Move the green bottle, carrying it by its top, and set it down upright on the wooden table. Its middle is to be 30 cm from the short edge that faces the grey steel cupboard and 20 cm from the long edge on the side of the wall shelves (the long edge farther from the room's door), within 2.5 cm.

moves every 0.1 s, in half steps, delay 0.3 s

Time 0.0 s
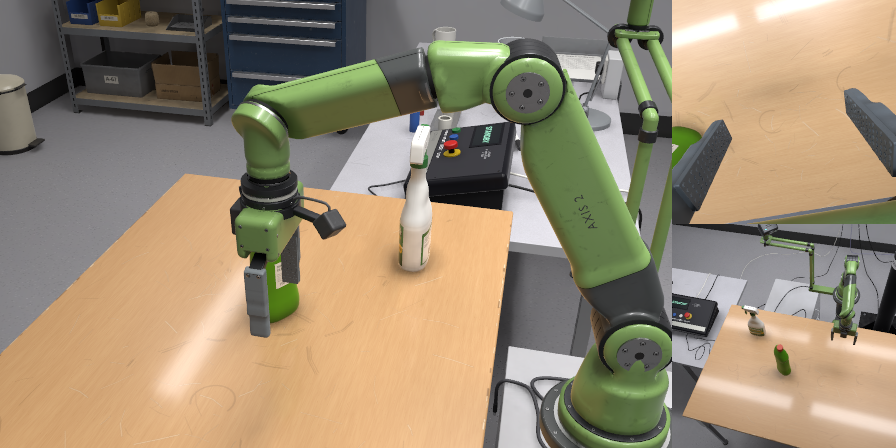C530 R481635437500600500474500403104

hold
R499496506
R499490518501500503500
R498482540502500508500
R495472562503500511500
R494466582503500511500
R494464598503500511500
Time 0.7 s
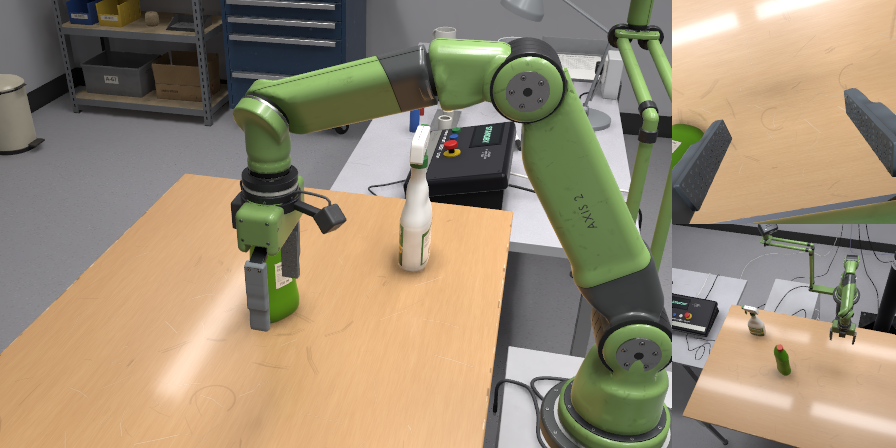C530 R480632443496600501474500403104

R493466609505500512500
R493472612505500512500
R492480613505500515500
R492484613505500515500
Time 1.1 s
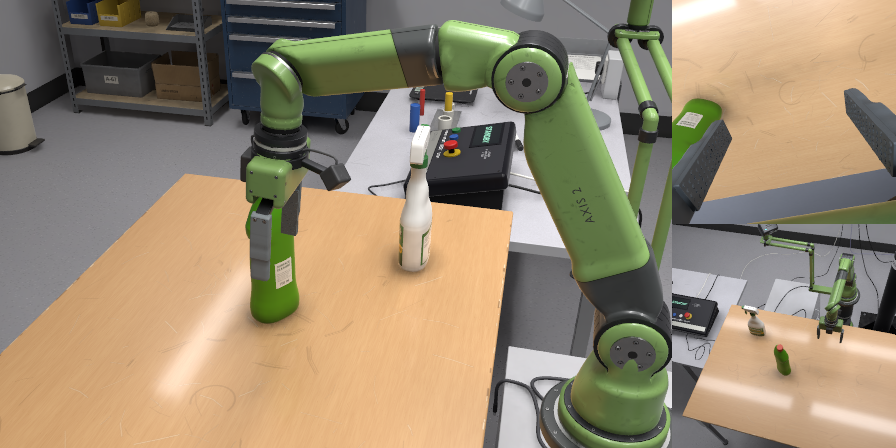C530 R479625461489599502474499403104

R492490613505500515500
R493496616505500515500
R493500612505502515500
R493500612504502514500
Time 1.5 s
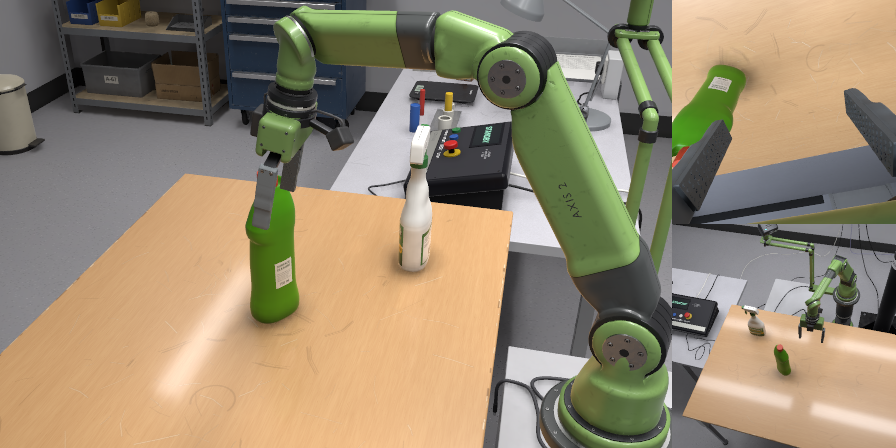C530 R477622485479598505475500403104

R492500602505500512500
R493500584505500512500
R495500562504500509500
R497500542502500508500
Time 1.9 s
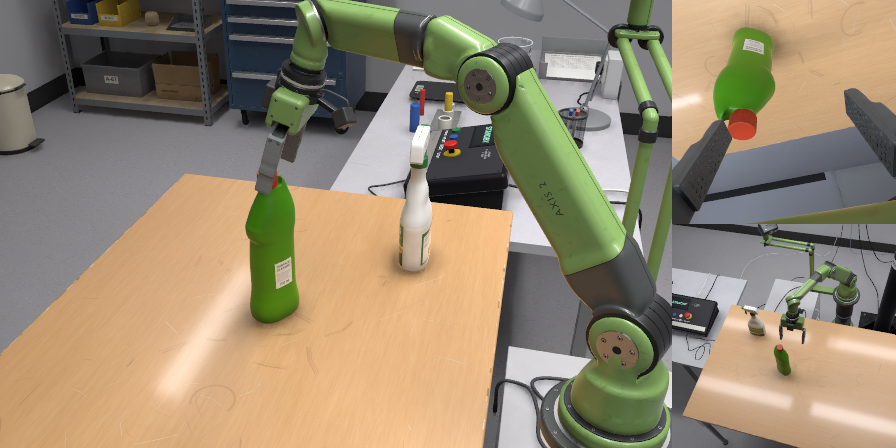C530 R475622508469595508474499403104

R498500524
hold
hold
R498498499502500501500
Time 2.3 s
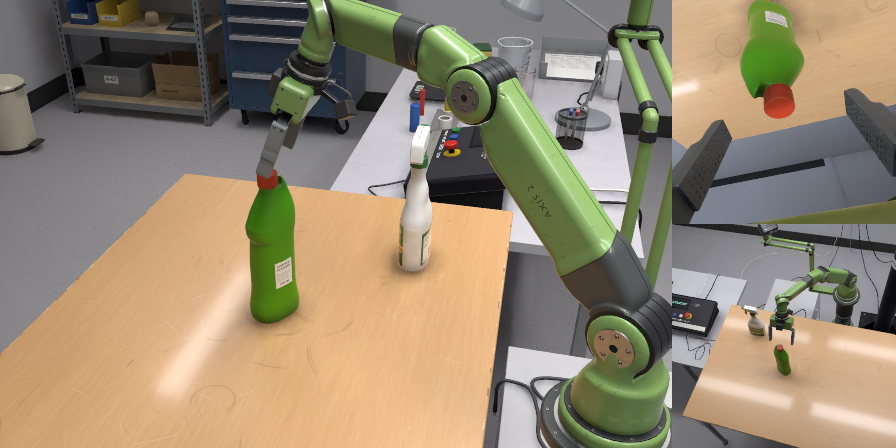C530 R475622518464593509474499403104

hold
R498500499500500500494
R495506501
R488514505500500500478
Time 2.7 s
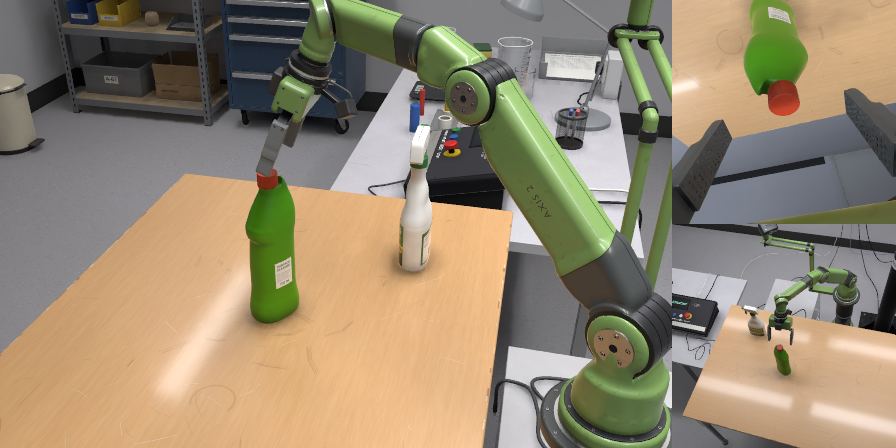C530 R474621518464593510474500403104

R482526508
R479536509500500500479
R485534505
R492530502500500500488
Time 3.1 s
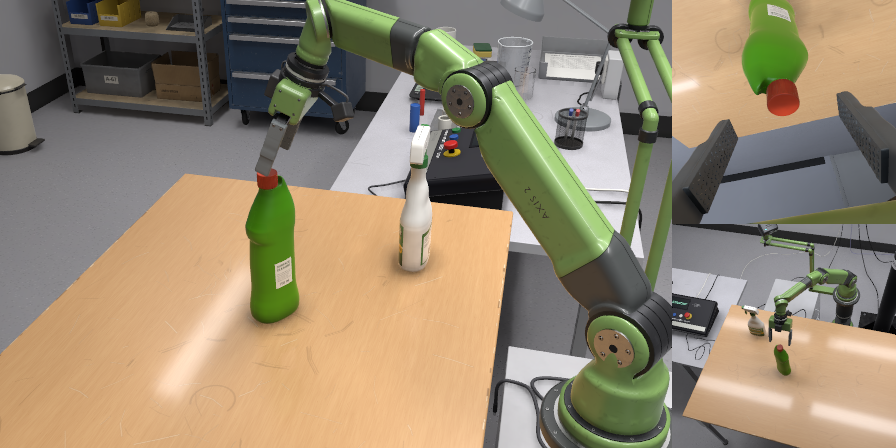C530 R472625519464593510474500403080

R497522501
R500516500
R500508500
hold
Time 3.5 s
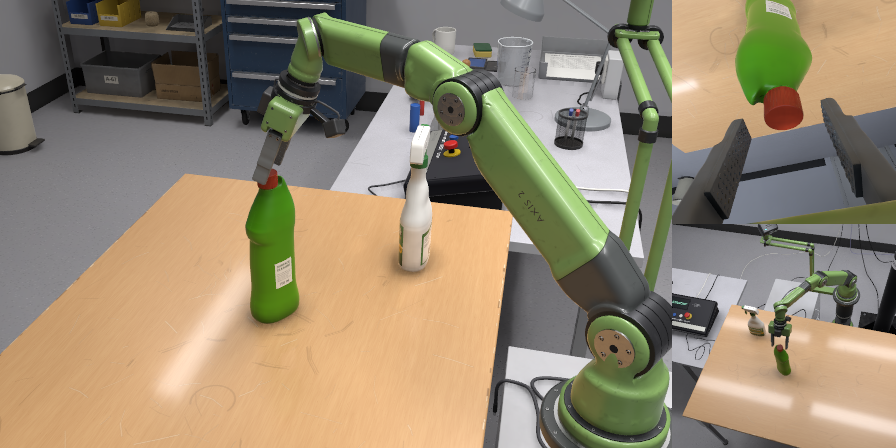C530 R470631520464593509475500403063

hold
R502500501500500500460
R502500501500500500460
R500500500500500500460
hold
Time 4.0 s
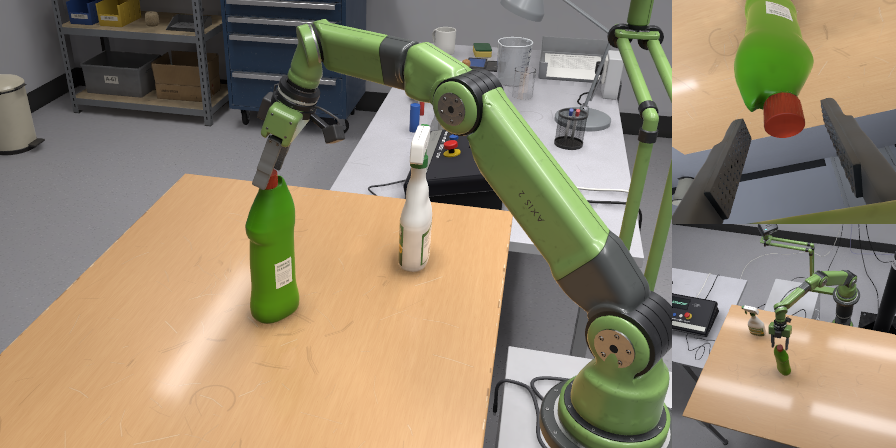C530 R470632520464593509475500403063

R500500500500500500460
R500500500500500500460
hold
hold
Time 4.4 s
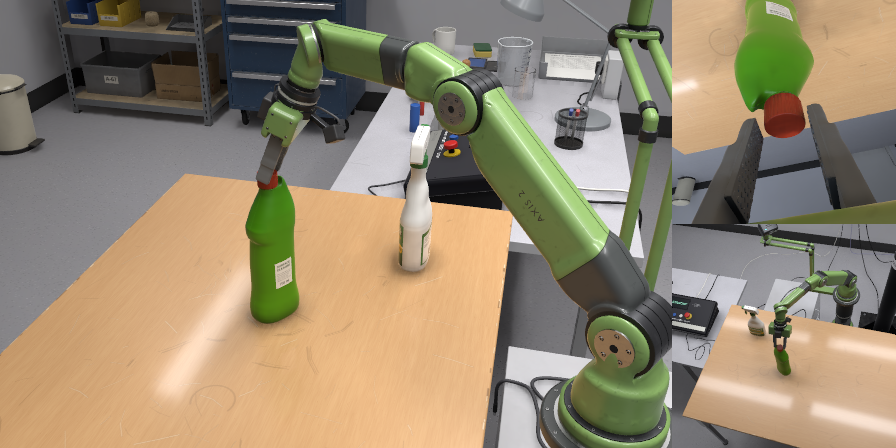C530 R470632520464593509475500403032

hold
R500494500
R500486500
R500472500
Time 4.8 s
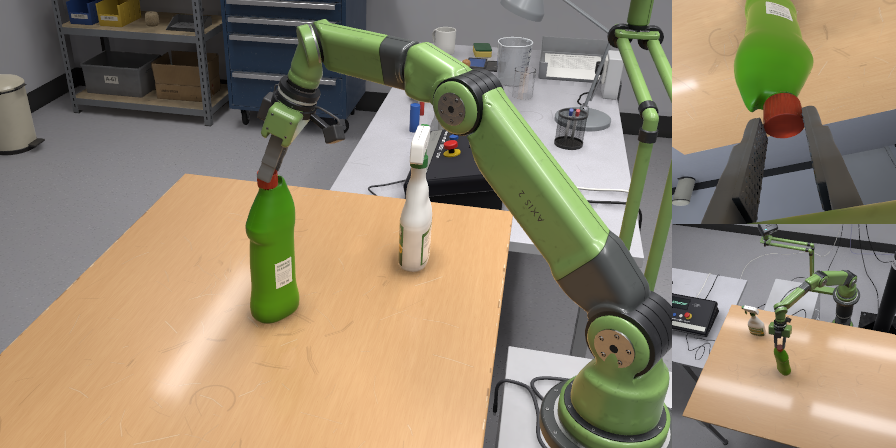C530 R470632520464593509475500403031

R500464500
R502466501
R500476500
R500486500
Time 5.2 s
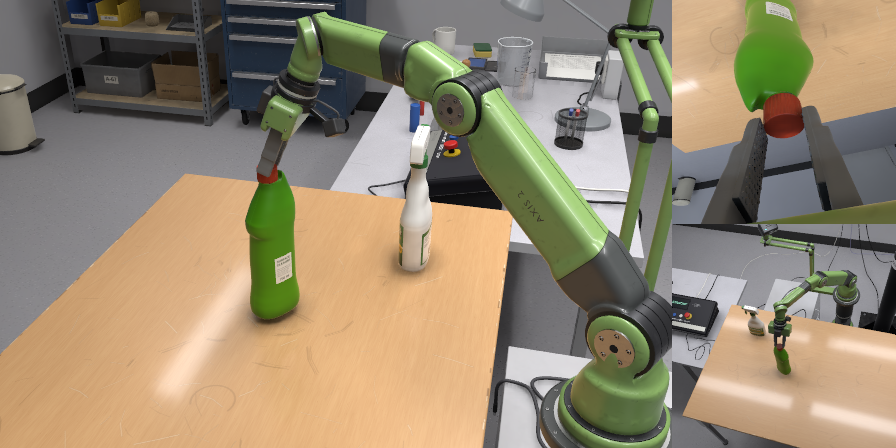C530 R470628520464593509474500403031

hold
hold
R501498498
R502498489
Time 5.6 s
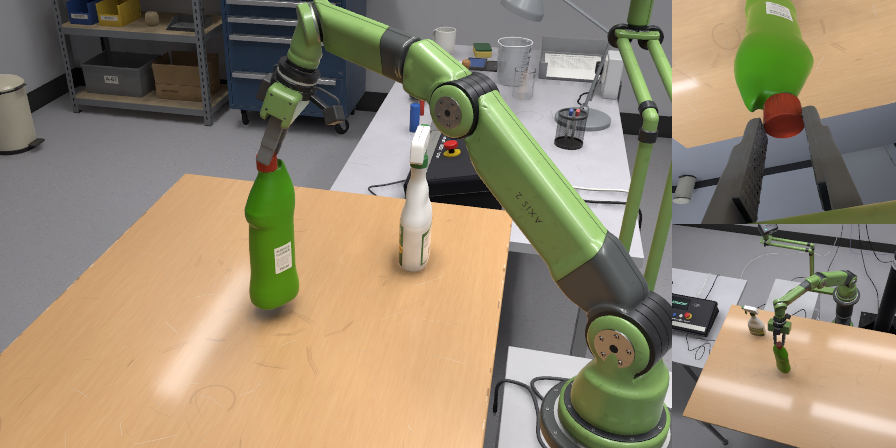C530 R470624520464593509475500403031

R504498477
R507498456
R512496435
R516494412
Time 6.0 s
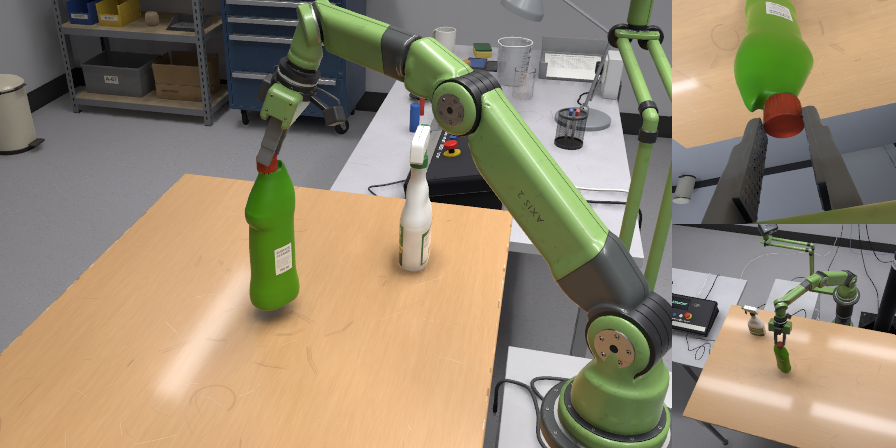C530 R471625516464593510474500403031

R519496398
R520496389
R519496386
R520496389
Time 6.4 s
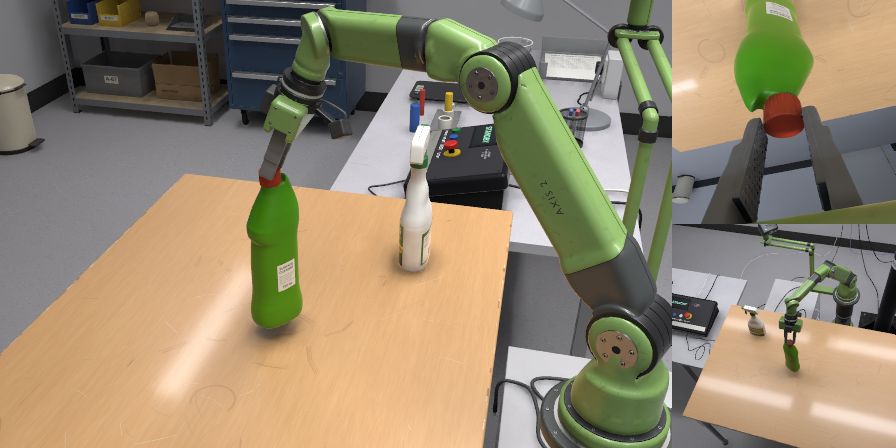C530 R474624500464593510474500403031

R520496389
R521496387
R521496387
R519496386
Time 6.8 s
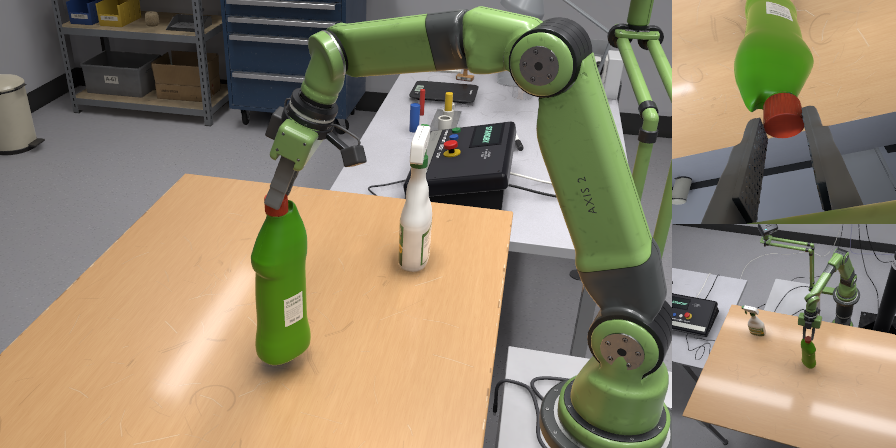C530 R478624477464593510474500403031

R517496390
R518496388
R520496389
R520496389
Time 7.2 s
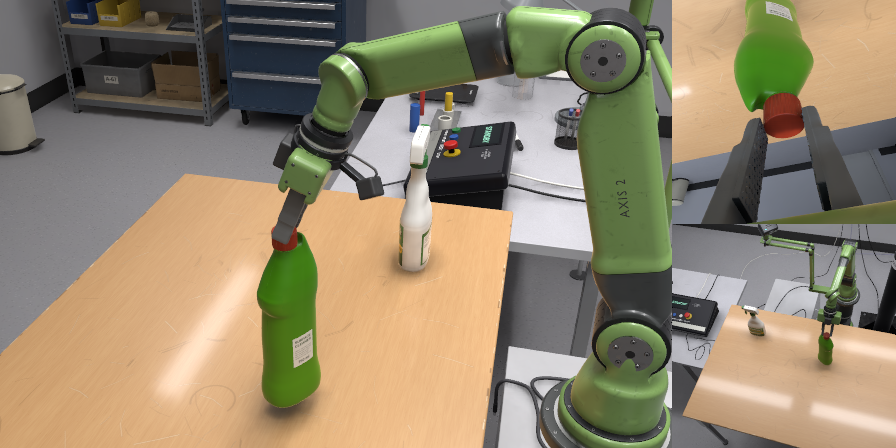C530 R482623453464593510474500403031

R519496386
R519498391
R517504399
R514514416
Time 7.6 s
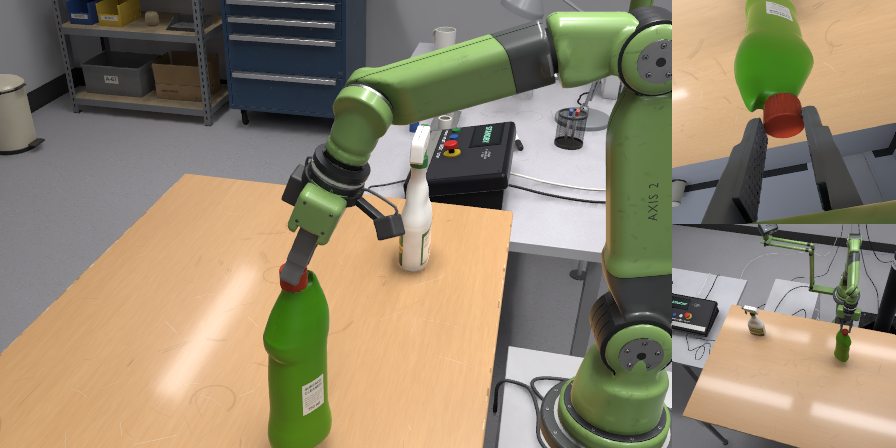C530 R487623426464593510474501403031

R510524439
R506530466
R502530489
R500526500
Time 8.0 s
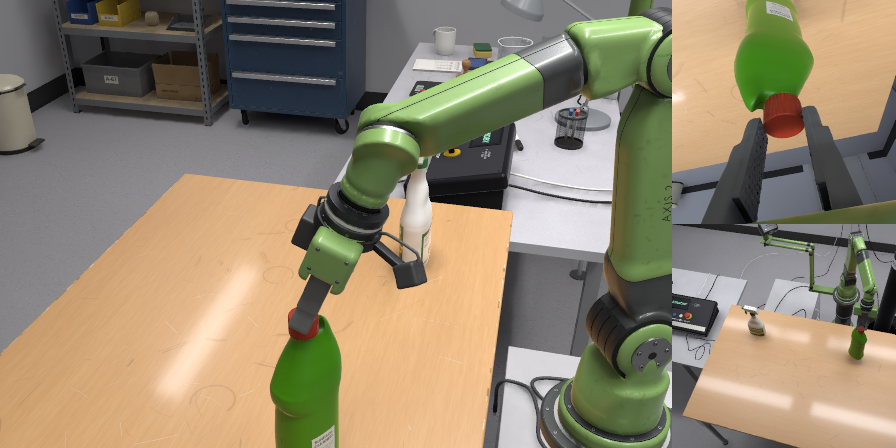C530 R490626411464593510474500403031

R500518500
R500508500
hold
hold
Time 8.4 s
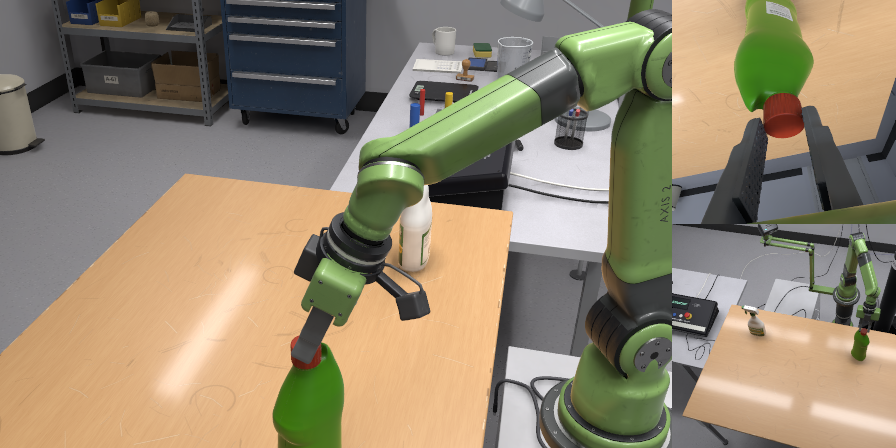C530 R490632410464593509474500403031

R500502500500500500531
hold
R502502501
hold
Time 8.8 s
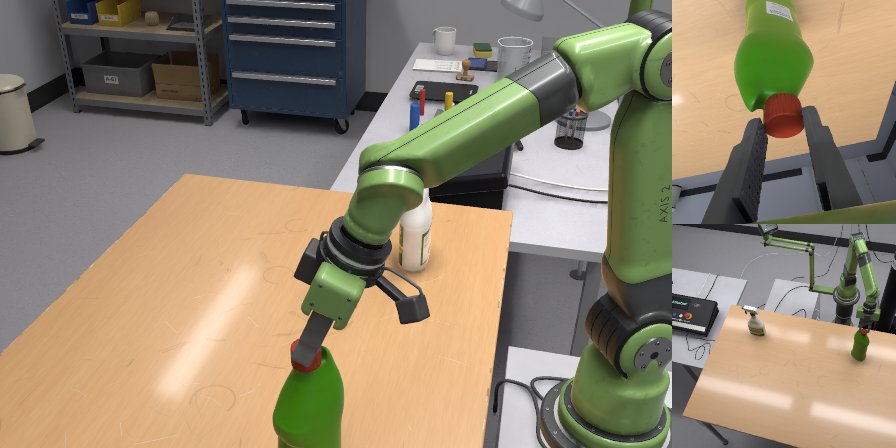C530 R490632410464593509474500403032

hold
hold
R502494501500500500540
R505482499500500500540
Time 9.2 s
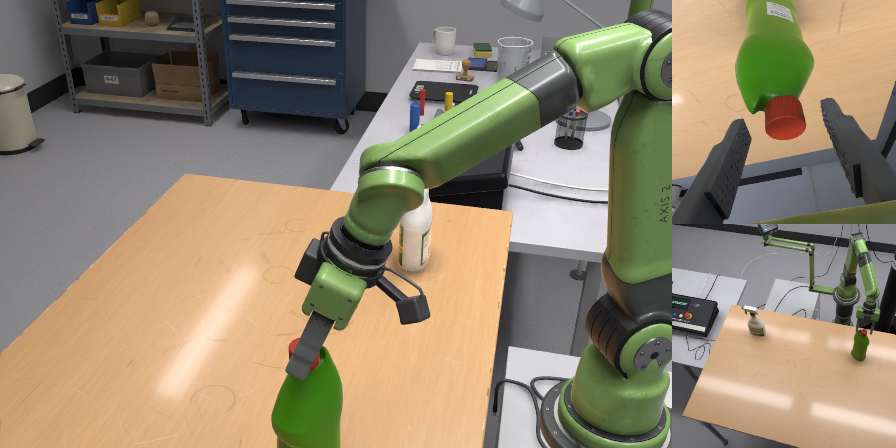C530 R490632410464593509474500403062

R511462497500500500540
R517438494
R520426493
R520428493
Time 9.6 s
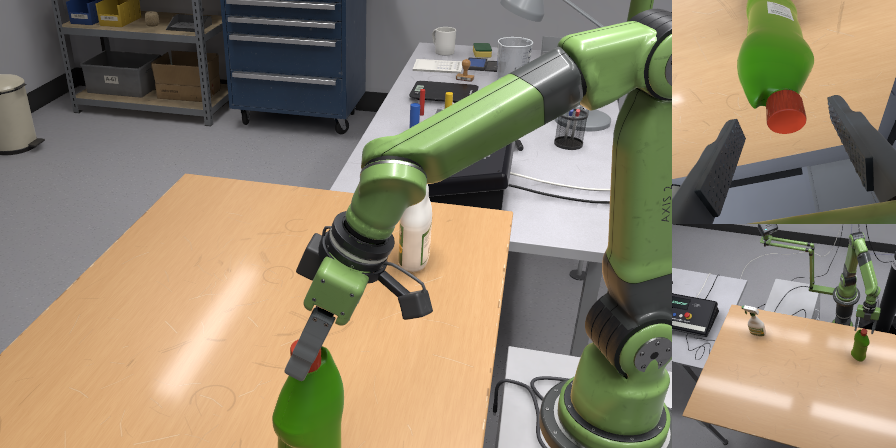C530 R492628410464593509474500403088

R516442496
R513458498
R507478500
R503492499
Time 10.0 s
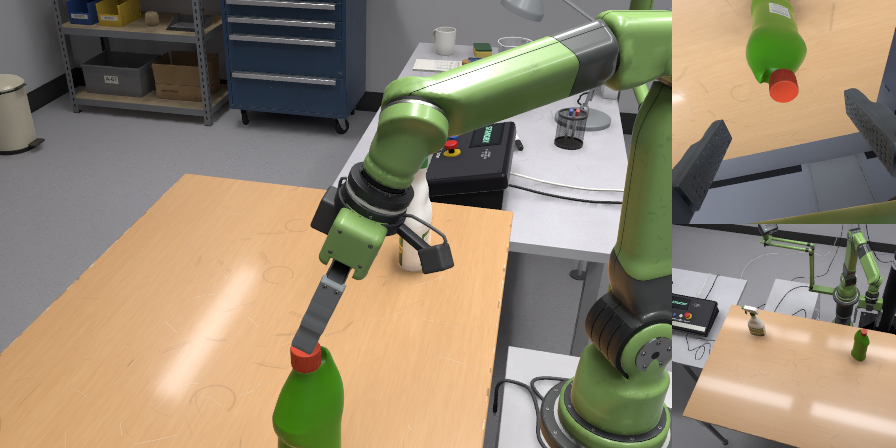C530 R496613408464593509474500403104

hold
R500500500
hold
hold
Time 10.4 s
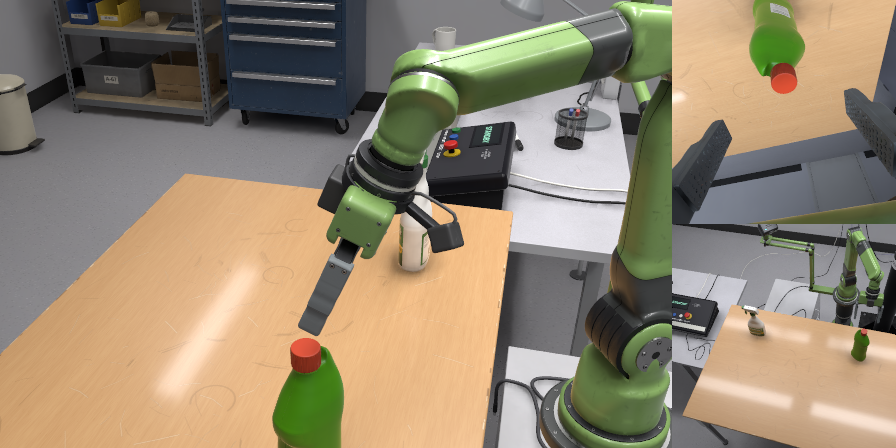C530 R497611408464593509475500403104

hold
hold
hold
hold
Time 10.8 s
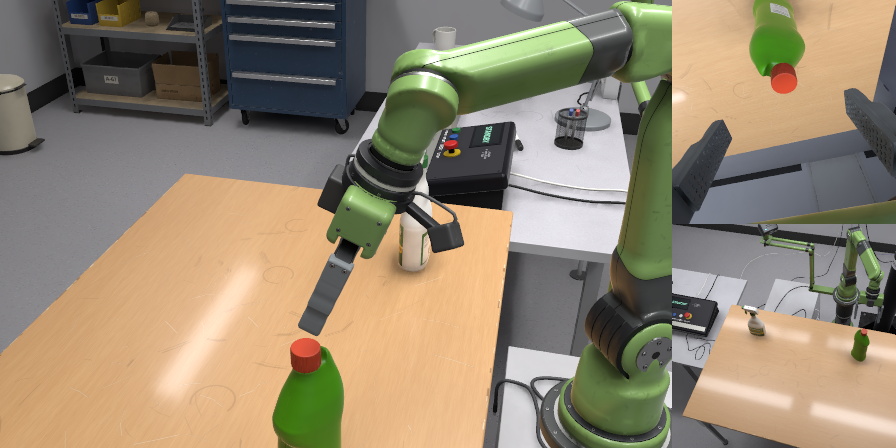C530 R497611408464593509475500403104

hold
hold
hold
hold
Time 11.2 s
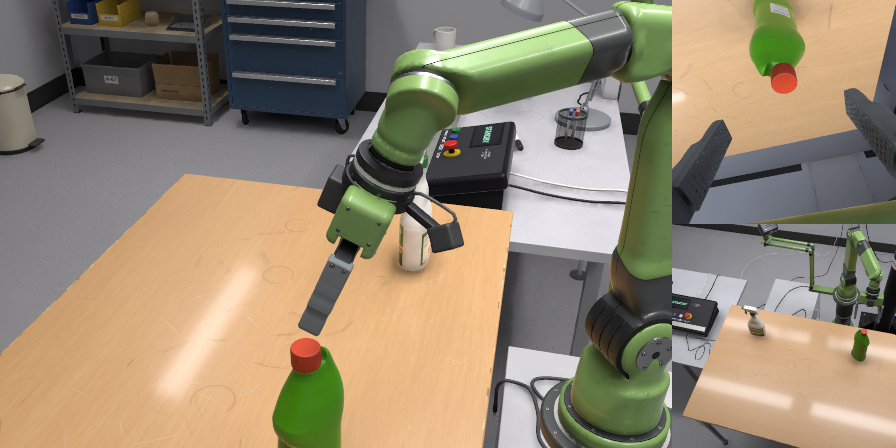C530 R497611408464593509474500403104

hold
hold
hold
hold
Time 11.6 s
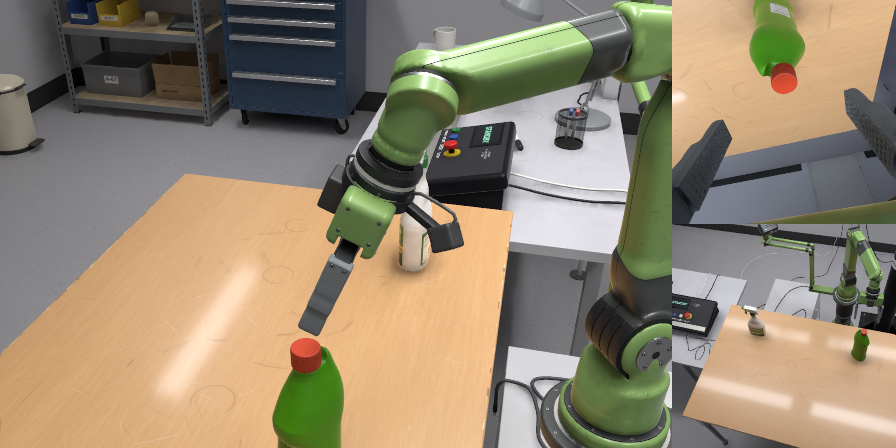C530 R497611408464593509474500403104

hold
hold
hold
hold
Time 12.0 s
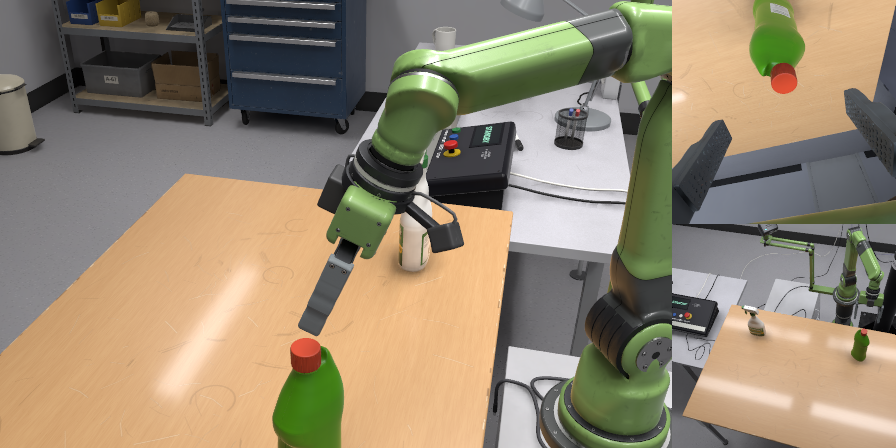C530 R497611408464593509474500403104

done
